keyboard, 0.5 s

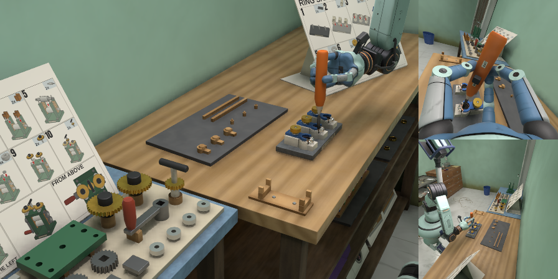R 243 419 1125, -79 -2 -62, -61 13 78, 12, tips 0 -30 146, 6 3 143, -3 4 144. Base. Camera 584, -1 46 89, 100 2 0

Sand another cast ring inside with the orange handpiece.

> f1 i1 l2 z14
